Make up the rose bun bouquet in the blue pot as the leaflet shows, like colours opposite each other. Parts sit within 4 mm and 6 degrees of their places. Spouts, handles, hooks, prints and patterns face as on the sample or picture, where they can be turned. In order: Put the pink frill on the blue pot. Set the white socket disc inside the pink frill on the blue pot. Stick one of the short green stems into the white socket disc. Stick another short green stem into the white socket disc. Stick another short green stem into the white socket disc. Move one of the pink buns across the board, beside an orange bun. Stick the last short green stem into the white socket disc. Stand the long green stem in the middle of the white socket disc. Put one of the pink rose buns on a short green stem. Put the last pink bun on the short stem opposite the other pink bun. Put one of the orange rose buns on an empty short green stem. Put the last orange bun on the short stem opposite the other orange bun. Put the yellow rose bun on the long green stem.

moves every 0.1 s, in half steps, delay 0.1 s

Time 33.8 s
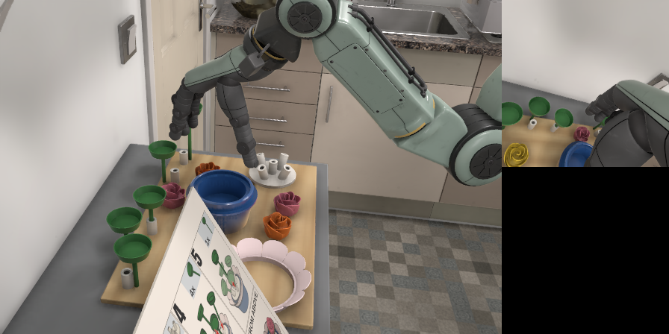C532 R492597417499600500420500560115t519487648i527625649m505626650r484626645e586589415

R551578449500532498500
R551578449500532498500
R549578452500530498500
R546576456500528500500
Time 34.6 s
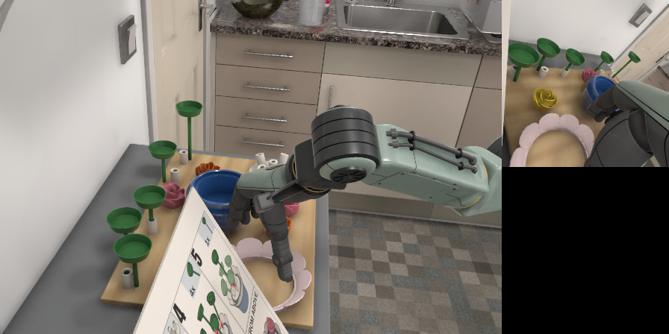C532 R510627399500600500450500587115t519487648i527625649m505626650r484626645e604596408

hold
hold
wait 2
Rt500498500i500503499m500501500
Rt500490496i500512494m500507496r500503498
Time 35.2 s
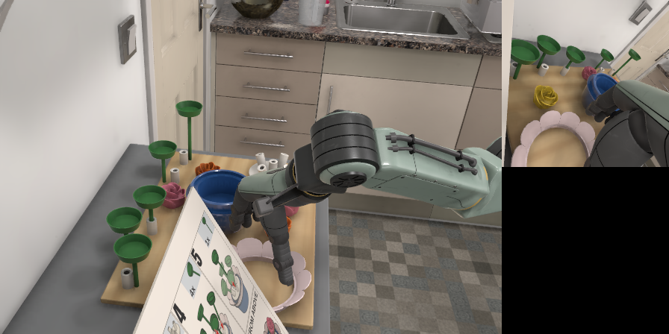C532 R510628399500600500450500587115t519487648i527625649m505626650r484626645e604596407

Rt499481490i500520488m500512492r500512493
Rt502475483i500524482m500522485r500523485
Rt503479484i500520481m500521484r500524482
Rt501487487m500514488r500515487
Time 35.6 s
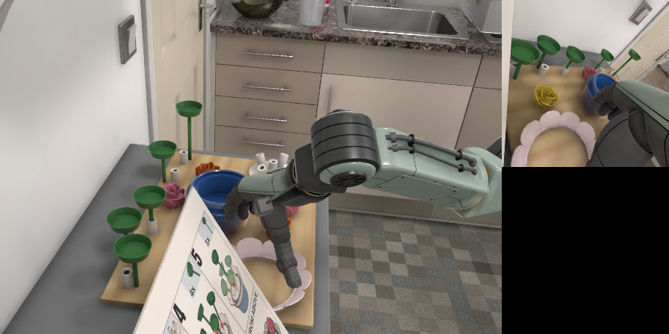C532 R510628399500600500450500587115t520465635i527646636m505642639r484642635e604596407

Rt497494493m500509490r500507493
Rt498498497i500502498m500505495r500505495
Rt499499499
R500512500500502500500
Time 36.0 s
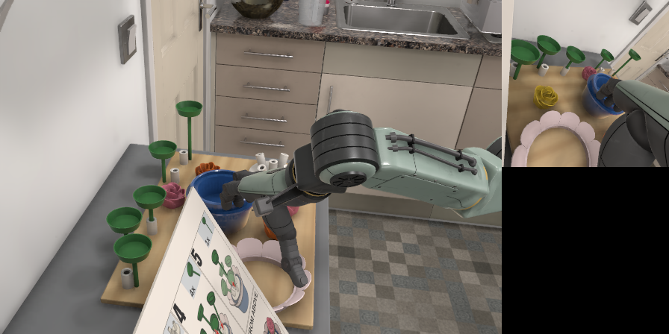C532 R510628399500600500450500587115t519457626i527655626m505655627r484655624e604596407

R500532500
R498546500
R498550500
R500548500
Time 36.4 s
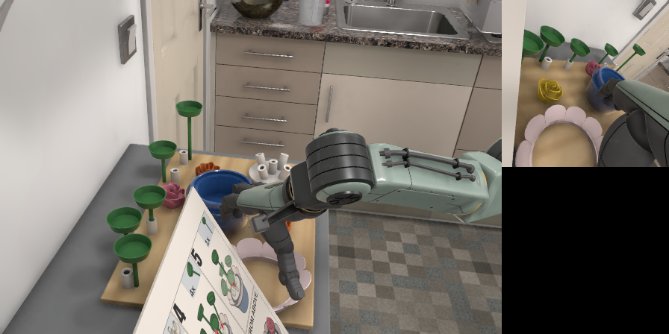C532 R510635399500600500451500587115t519456626i527655626m505655627r484656623e605596408

R502540500
R502524500
R500510500
hold
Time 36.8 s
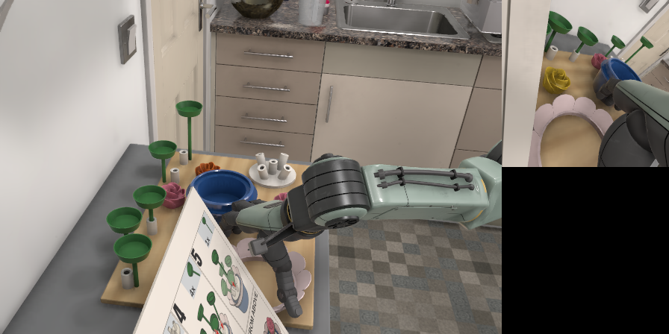C532 R510643399500600500451500587115t519456626i527655626m505655627r484656623e607597408

hold
Rr500499501
Rt500504503i500496504m500496504r500496504
R500500498t500507507i500493507m500493507r500492507
Rt500510510i500490510m500490510r500490509
Rt500511509i500489510m500489510r500489510
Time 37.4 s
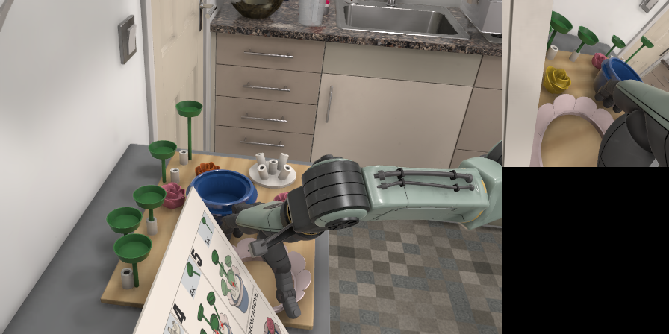C532 R510643399500600500451500587115t519461630i527650631m505651632r484651628e607597408

Rt500506505i500494505m500494505r500495504
Rt500502501i500494504m500494504r500495504
Rt500499499i500497501m500499500r500495504
Rt500501499i500496502m500499500r500494504
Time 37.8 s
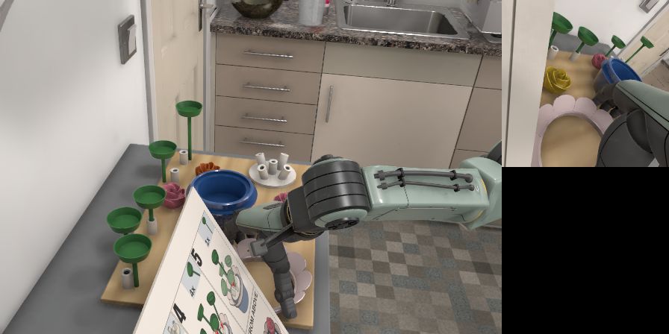C532 R510643399500600500451500587115t519467636i527643638m505642640r484643635e607597408

Rt500505501i500496501m500498499r500496503
Rt500506503m500498500
Rt500506504i500497502r500499501
Ri500497502
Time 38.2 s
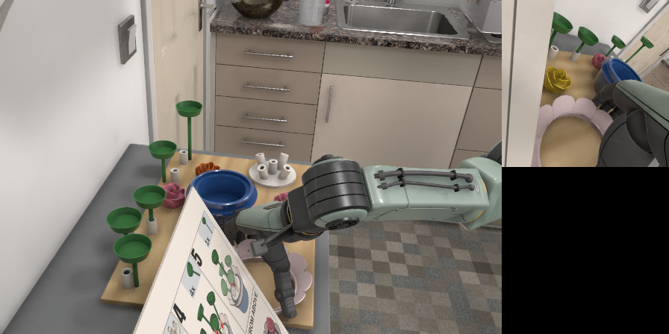C532 R510643399500600500451500587115t520468637i527641638m505641639r484638639e607597408

Rt499505502i500494503m500496502r500497502
R500496500t499505503i500492504m500494503r500498501
R500482500r500497501
R500462502500498500500m500495503r500497501
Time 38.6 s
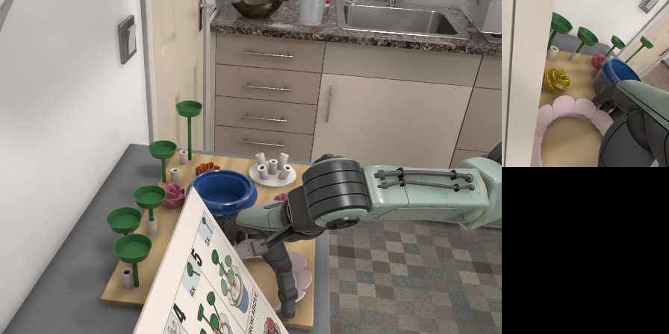C532 R510642399500600500451500587115t520471638i527640640m505640640r484637640e607597408

R497442509500488500500
R494428515500476500500t499503501i500497502m500498501r500499500
R489434530500470500500t499501500r500499500
R484448541500468500500t499499499i500498501
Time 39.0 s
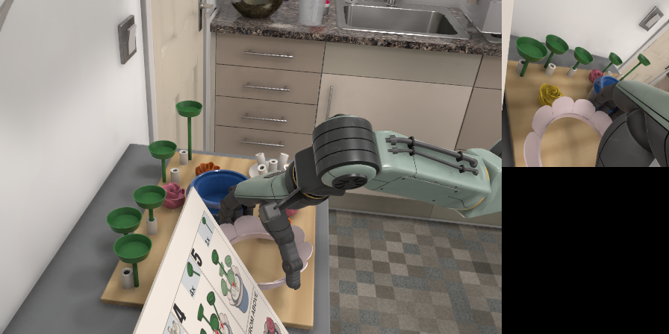C532 R509629401500600500441500580115t520472639i527639640m505639641r484636640e607597409

R482462551500466500500t499497499m500499501
R479470558500466500500t499497498r500501500
R477478560500468500500
R476484565500468500500t500501500
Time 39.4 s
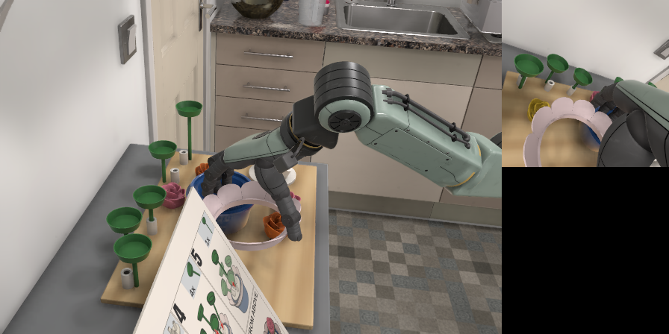C532 R505621413500600500422500562115t519469637i527638641m505639642r484636640e608598414

R474488567500466502500t500504502m500499500r500499500
R474490567500466502500t500506503i500498501
R476492567500468500500t500504502i500498501m500498500
R476496565500468500500i500496502m500496501
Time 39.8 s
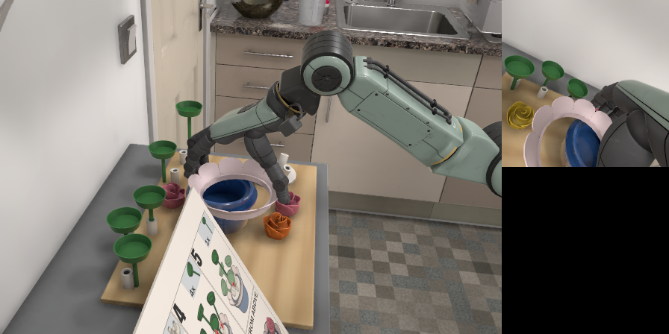C532 R499618428500600500408500540115t520472639i527640640m505639642r484636640e606598421

R477502560500468502500t499499499
R480504554500470502500i500496502m500497501
R488510536500478502500t499498499r500501500
R493514519500486502500t499499499
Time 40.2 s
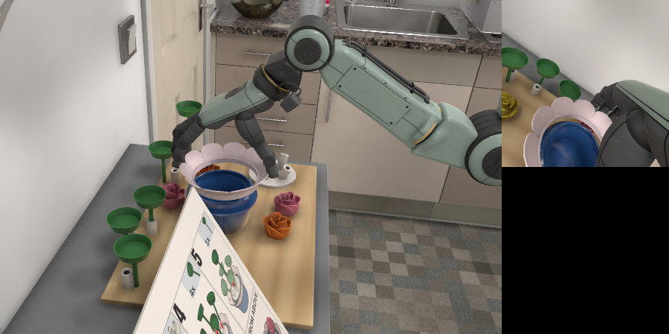C532 R494619440500600500401500517115t519471638i527638641m505638642r484635640e602596427

R497510509i500498501m500499501
hold
Rr500499500
Rt501500500
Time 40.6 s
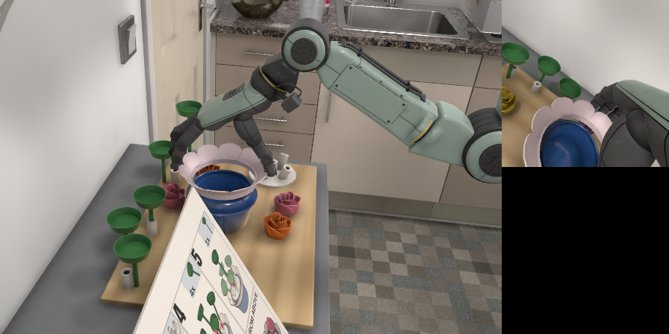C532 R493620442500600500401500513115t519470637i527638641m505638643r484637639e602596429

R500500500
R496508501r500501500
R494516499500500502500
R496516499t499500500
R500512500500500502500
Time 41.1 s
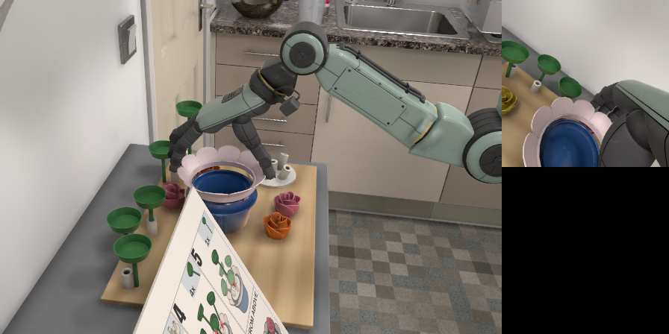C532 R493622442499600500401499513115t520469637i527638641m505638643r484637639e603596428

R500510500r500499500
R500512500
R502516500
R500518500
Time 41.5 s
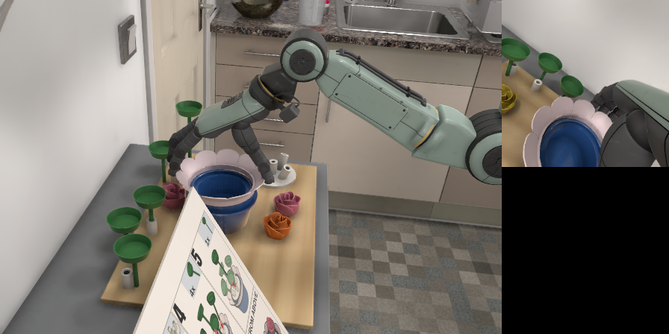C532 R492624442498600500401498513115t519469637i527638641m505638643r484636640e603597428

R500512500t500501500r500501500
R500512500
hold
hold
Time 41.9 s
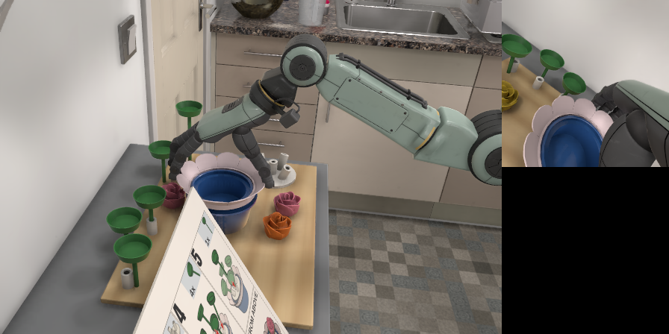C532 R493626442498600500401498513115t519470637i527640641m505638643r484637639e604597428

hold
R498504500i500498501
R498500500i500499500m500500501
Ri500501500m500501500r500501500
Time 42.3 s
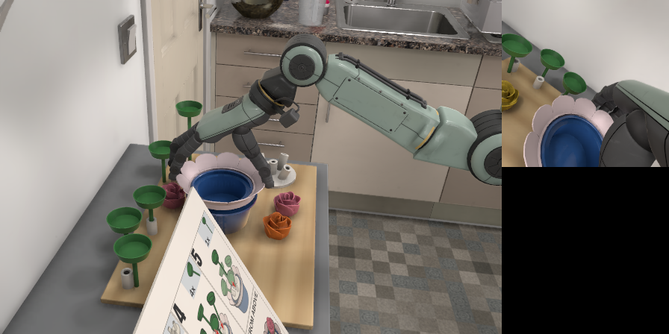C532 R493626442499600500401499513115t520471637i527640641m505638643r484637639e604597428

Rt500498499i500501499m500501499r500501499
Rt500497499i500501499m500501498r500502499
Rt500496498i500501499m500501498r500502498
Rt500493495i500505495m500506495r500506496
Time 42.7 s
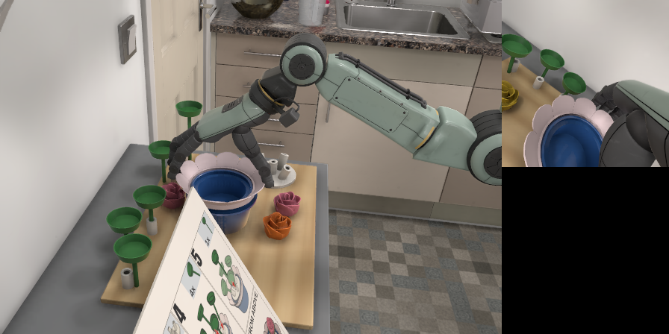C532 R493626442499600500401499513115t520470637i527642639m505639642r484638639e604597428

R498498500t499492490i500509492m500511491r500510491
R500486500t500492491i500509492m500511491r501508493
R500472500t500498496i500505495m500507494r500508493
R500460500r500505496
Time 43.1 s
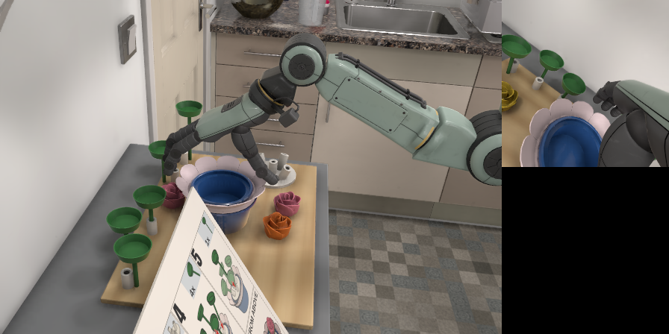C532 R492625442498600500401498513115t518461629i527649632m505649634r484647631e604597428

R500454500t501501501m500500499
R500464500
R500476500
R500488500
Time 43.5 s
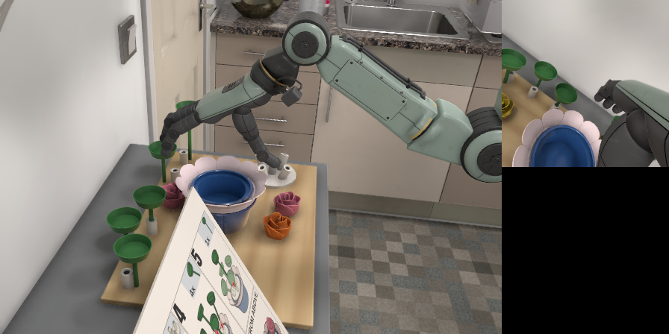C532 R492617442498600500401498513115t519461629i527651630m505651631r484652627e601596429

hold
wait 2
Rt500501501i499499502m500499501
Rt500505506i497494507m500477506r500490504
Rt503512511i494486512m500436500r499448508
